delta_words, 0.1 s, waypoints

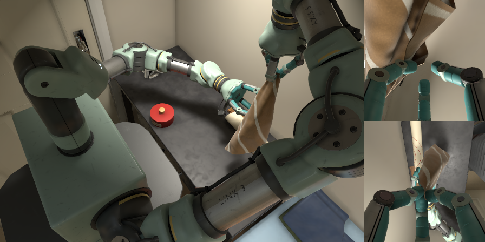R 229 436 472, 16 99 7, -99 16 2, 0, tips 0 -9 144, 3 7 143, -6 -1 141. L 254 649 536, 63 -9 -78, 44 86 26, 25, tips 0 20 147, 18 -10 147, -18 -10 146. Base. Camera 1732, 1 80 60, 100 -2 0

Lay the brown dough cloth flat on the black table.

R left 1 open 7t500516491i485486486m517494488 L right 7 near 9 tipaway 0 open 1i500500500m500500500 B499500500
